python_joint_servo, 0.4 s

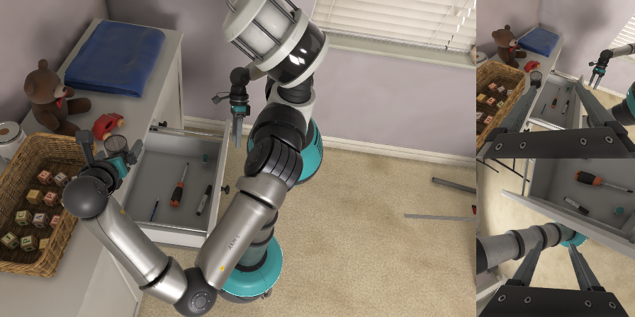R joints -40 68 3 138 -100 66 12, 143 -170 293, -15 51 -85, 33 -78 -53, 54. L joints 27 59 4 113 -65 87 -17, 366 185 585, 22 -82 -52, -86 -41 29, 80. Torso joints 364. Camera 58 597 1199, 5 -61 -79, -97 -22 10
right.servo_j([-0.697, 1.189, 0.053, 2.409, -1.741, 1.158, 0.212])
right.gripper.move(0.054)
left.servo_j([0.472, 1.031, 0.076, 1.971, -1.130, 1.513, -0.296])
left.gripper.move(0.080)
torso.move(0.364)

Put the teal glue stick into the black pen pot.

right.servo_j([-0.123, 1.104, -0.310, 2.272, -1.773, 1.479, 0.123])
left.servo_j([0.473, 1.031, 0.075, 1.970, -1.129, 1.514, -0.296])
